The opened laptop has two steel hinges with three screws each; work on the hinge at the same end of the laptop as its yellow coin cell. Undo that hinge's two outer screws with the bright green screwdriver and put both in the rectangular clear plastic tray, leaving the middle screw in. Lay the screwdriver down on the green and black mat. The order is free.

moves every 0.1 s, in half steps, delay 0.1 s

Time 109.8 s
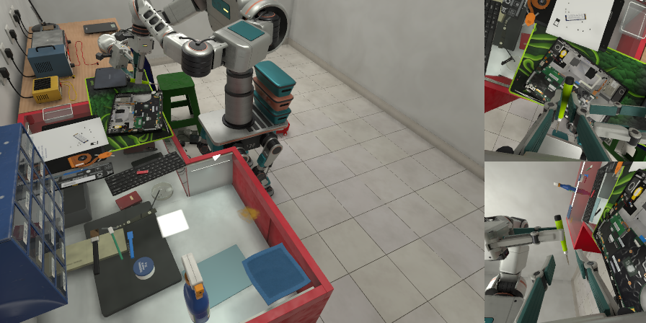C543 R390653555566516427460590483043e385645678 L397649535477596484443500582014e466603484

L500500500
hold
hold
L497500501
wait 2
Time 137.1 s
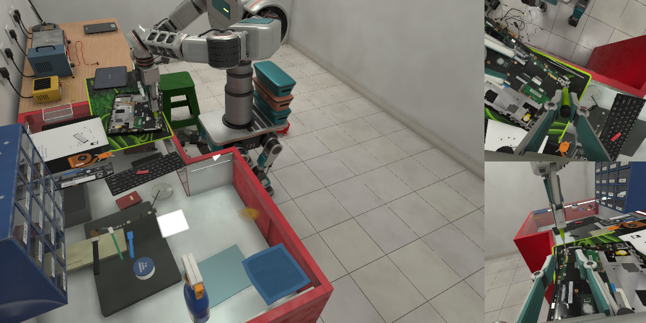C543 R403673544531530410406497467042e394658687 L415666512500600500539500408013e488593470

L500502500500642500500
L500500500500640500500
L500500500498640499500
L500500500498640499500
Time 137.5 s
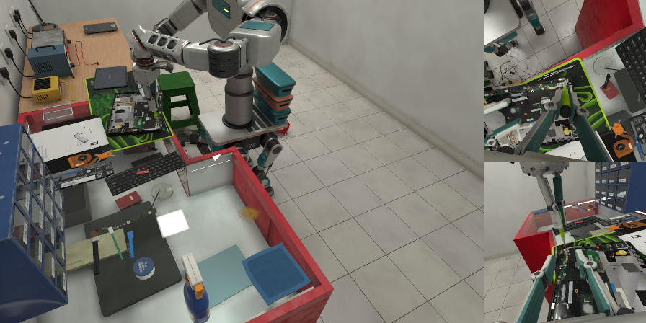C543 R403673544531530410406497467042e394658687 L415666512499600500468500405013e488598470

L500500500498642499500
L500500500500642500500
L500500500500642500500
L500500500500642500500
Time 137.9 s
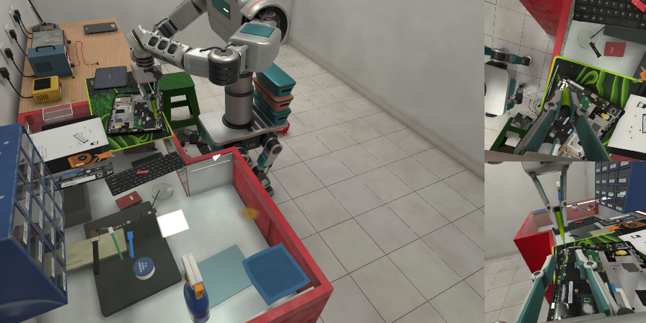C543 R403673544531530410406497467042e394658687 L415666512500600500408500460013e488604470

L499502502498642499500
L499502502498642499500e496544505
L500502500498642499500
L500500500500640500500
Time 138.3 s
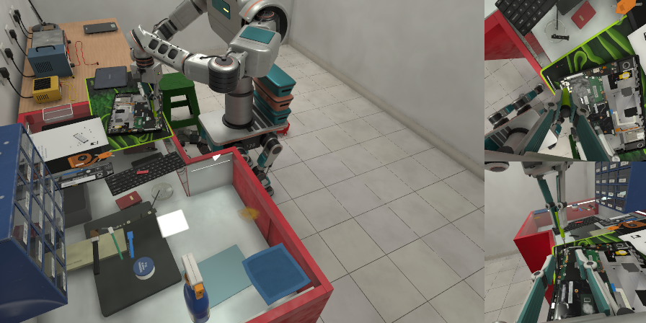C543 R403673544531530410406497467042e394658687 L415666512500600500414500551013e487613471

L501500498500640500500
L500500500500640500500
L500500500500642500500e495548513
L500500500500642500500
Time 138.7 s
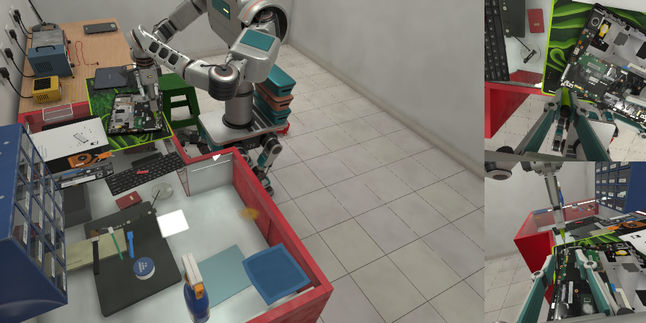C543 R403673544531530410406497467042e394658687 L415666512500600500470500595013e487618471

L500500500498642499500
L501502498498640499500
L500500500498642499500e491548518
L500502500500634500500
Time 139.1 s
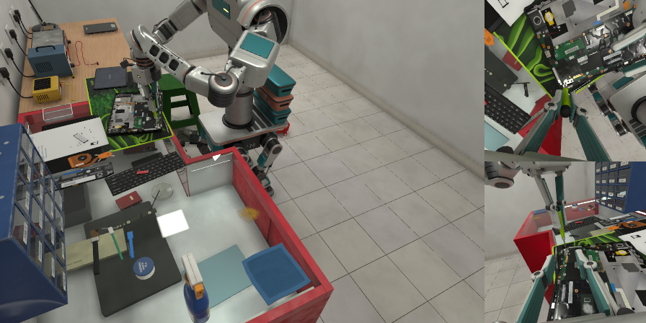C543 R403673544531530410406497467042e394658687 L415666512500600500551500586013e486625474

L500502500500594500500
L500504500500550500500
L500504500
L500506500
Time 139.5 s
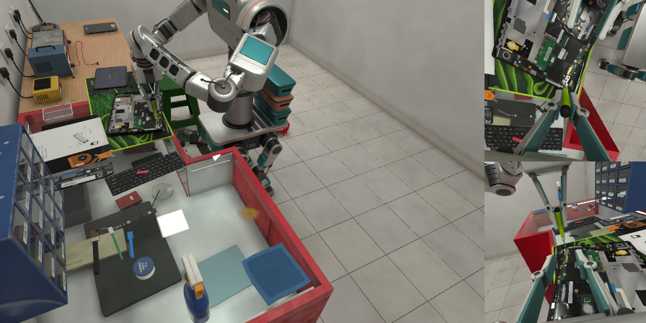C543 R403673544531530410406497467042e394658687 L415667512500600500591500541013e485632476

L500508500
L500510500
hold
hold
hold
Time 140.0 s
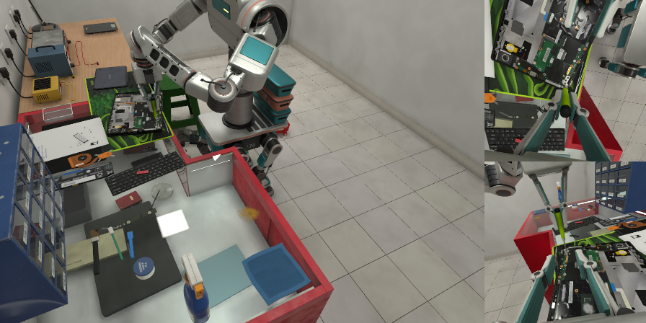C543 R403673545531530410406497467042e394658687 L415667512500600500592500539013e485632477

hold
hold
hold
L500510500500492500500
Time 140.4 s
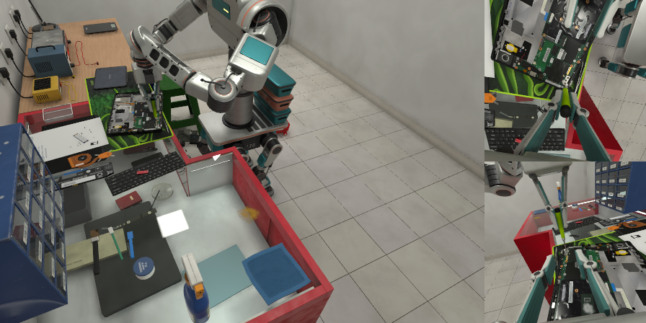C543 R403673545531530410406497467042e394658687 L415667512500600500592500539013e485632477

L500510500500452500500
L500510500500408500500
L500510500500374500500e508468484
L501510498500360500500e508464484
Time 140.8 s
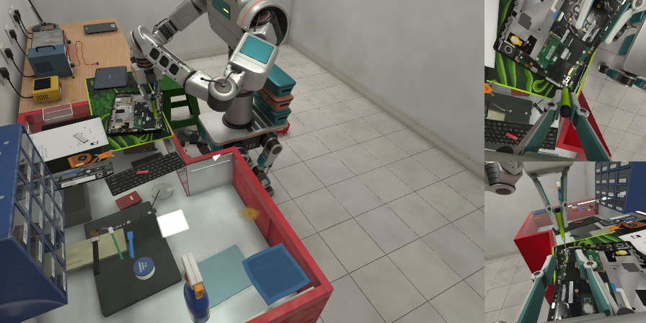C543 R403673545531530410406497467042e394658687 L415667512500600500581500558013e486630476

L501510498500356500500e507462486
L501510498500356500500e507460486
L501510498500356500500e507460488
L500510500500356500500e507458488
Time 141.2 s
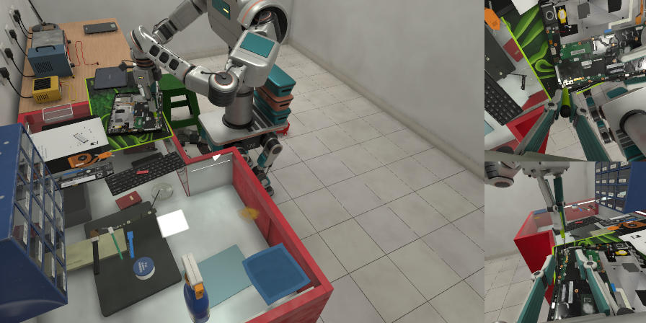C543 R403673545531530410406497467042e394658687 L415667512500600500513500599013e487623473

L501510498500356500500e506460489
L501510498500356500500e503464492
L501510498500356500500
L501510498500356500500
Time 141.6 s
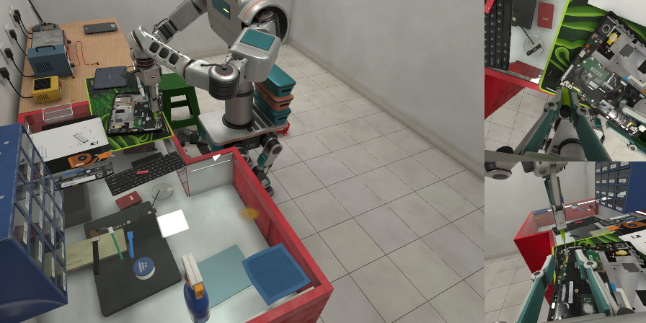C543 R403673545531530410406497467042e394658687 L415667512499600500435500576013e488616471

L501510498500356500500
L501510498500356500500
L501510498501356498500
L501510498501356498500
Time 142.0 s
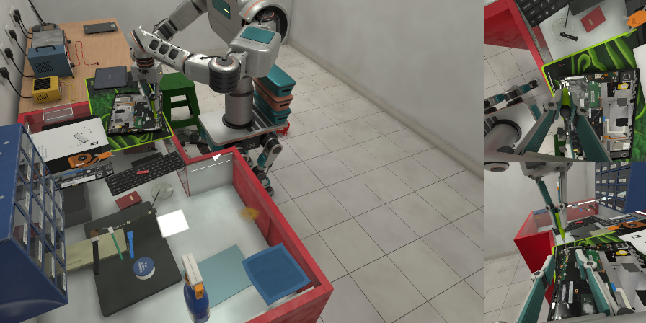C543 R403673545531530410406497467042e394658687 L415667512499600500400499503013e488609470

L501510498501356498500
L501510498500354500500
L501510498500354500500
L501510498500356500500
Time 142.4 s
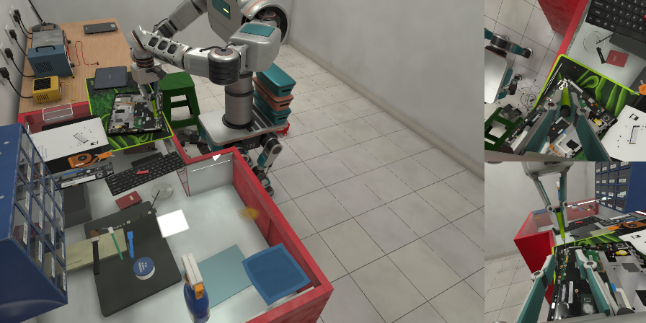C543 R403673545531530410406497467042e394658687 L415667512499600500431500428013e488602470

L501510498501356498500
L501510498501356498500
L501510498500356500500
L501510498500356500500
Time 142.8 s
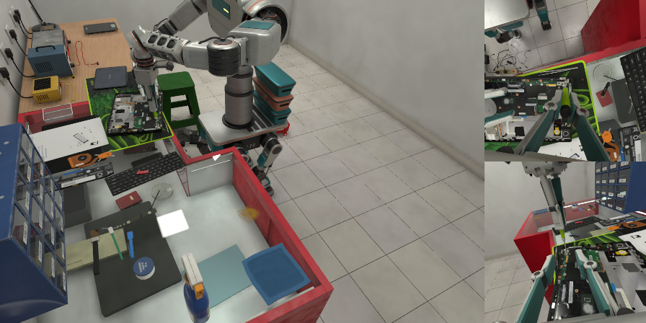C543 R403673545531530410406497467042e394658687 L415667512500600500508500400013e488595470

L501510498500356500500
L501510498500356500500
L501510498500356500500
L503510499500356500500
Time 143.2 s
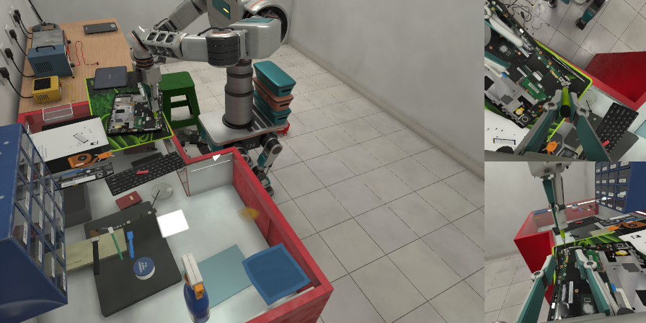C543 R403673545531530410406497467042e394658687 L415667512500600500585500447013e487587471

L503510499500356500500
L501510498500362500500
L501504498500402500500
L501498498500454500500
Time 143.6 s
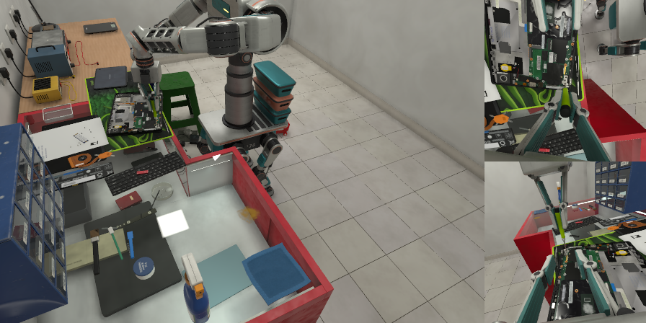C543 R403673545531530410406497467042e394658687 L415667512500600500599500517013e487582473

L501496498500528500500
L500496500500584500500
L499498502500622500500
L500500500500636500500
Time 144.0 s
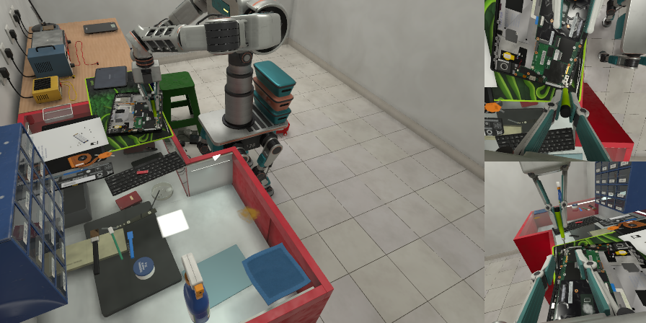C543 R403673544531530410406497467042e394658687 L415666512500600500598500517013e487581473

L500500500500640500500
L500500500500642500500
L500500500498642499500
L500502500498642499500
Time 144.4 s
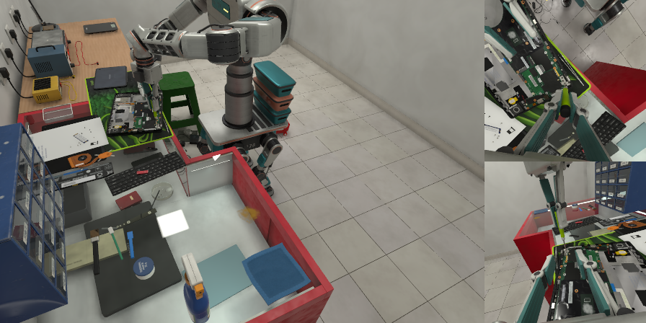C543 R403673544531530410406497467042e394658687 L415666512500600500580500440013e488588471

L500502500498642499500
L500502500500640500500
L500500500500640500500
L500500500500640500500
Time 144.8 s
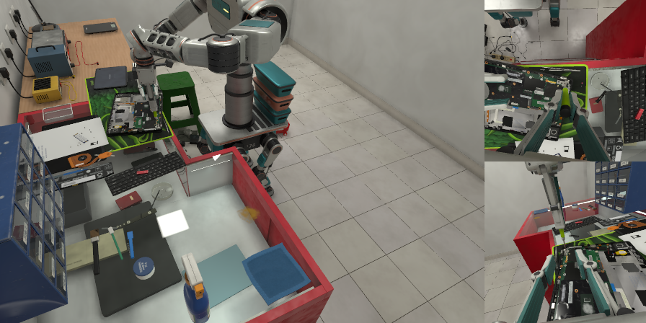C543 R403673544531530410406497467042e394658687 L415666512500600500499500400013e488596470

L500500500500642500500
L500500500498642499500
L500500500498642499500
L500502500498642499500
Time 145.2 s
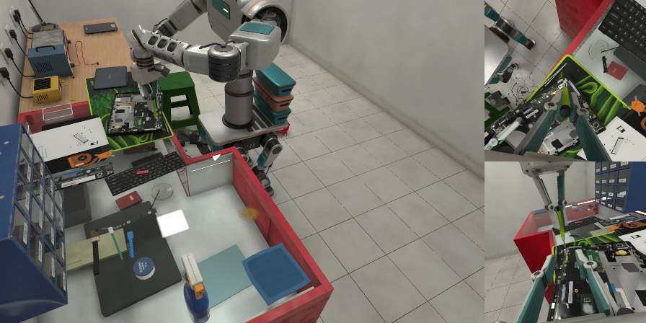C543 R403673544531530410406497467042e394658687 L415666512500600500432500426013e488601470

L500502500500642500500
L500502500500642500500
L500500500500640500500
L502500501498640499500
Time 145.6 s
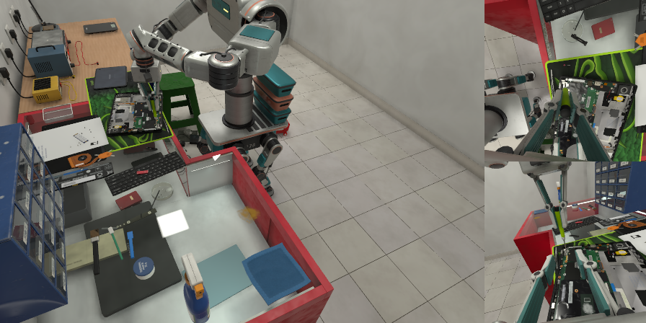C543 R403673544531530410406497467042e394658687 L415666512500600500400500501013e488607470

L502500501498642499500
L500500500498642499500e495546509
L500500500500642500500
L500500500500640500500
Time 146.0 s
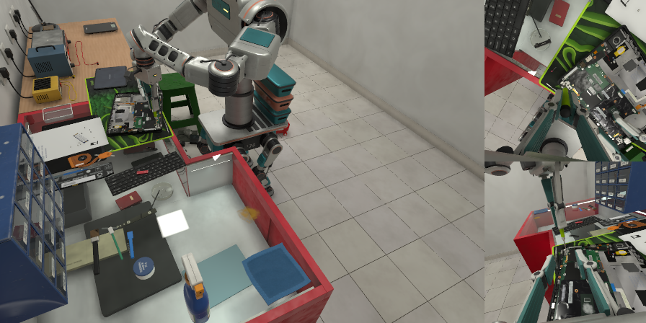C543 R403673544531530410406497467042e394658687 L415666512500600500434500575013e487614471

L500502500500640500500
L500500500500642500500
L500500500498642499500e492546516
L501500498498642499500
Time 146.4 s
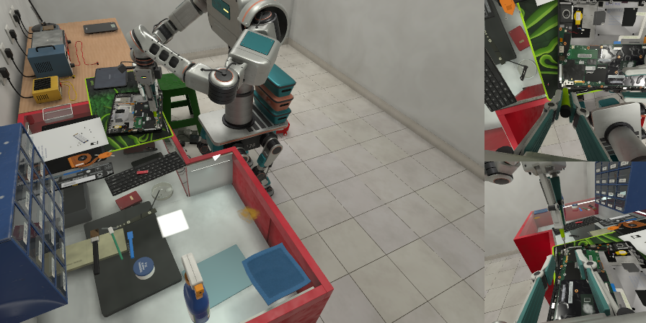C543 R403673544531530410406497467042e394658687 L415666512500600500511500599013e487622473

L500502500498640499500
L500502500500634500500
L498502499500594500500
L500504500500550500500
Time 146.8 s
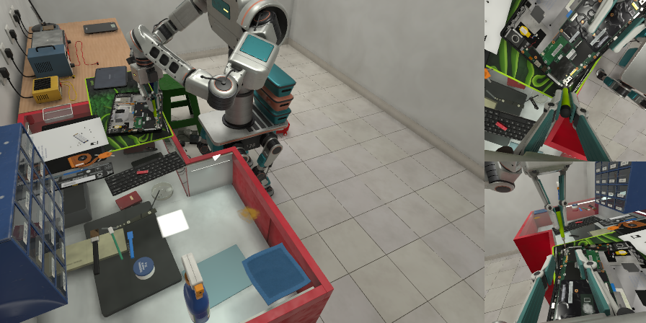C543 R403673544531530410406497467042e394658687 L415666512500600500581500559013e486629475

L500506500
L500506500
L500508500
L500510500
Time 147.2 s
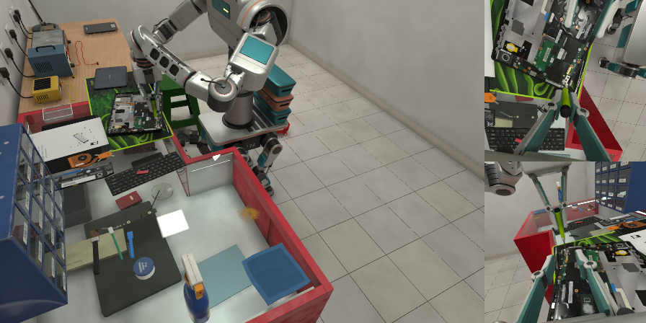C543 R403673545531530410406497467042e394658687 L415667512500600500592500539013e486632476

hold
hold
L500510500500452500500e503498497
L500510500500406500500e505484491
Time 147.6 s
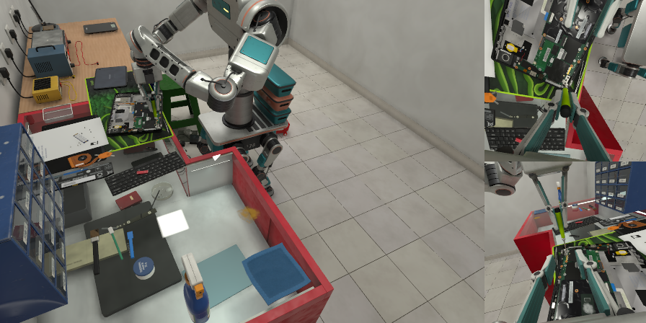C543 R403673545531530410406497467042e394658687 L415667512500600500592501539013e486632476

L500510500500370500500
L500510500500360500500
L500510500500356500500
L500510500500356500500
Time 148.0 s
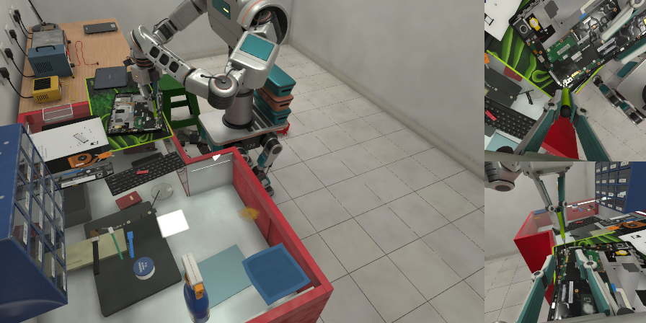C543 R403673545531530410406497467042e394658687 L415667512500600500553501585013e486626474

L501510498500356500500e507464488
L501510498500356500500e506468489
L501510498500356500500
L501510498500356500500
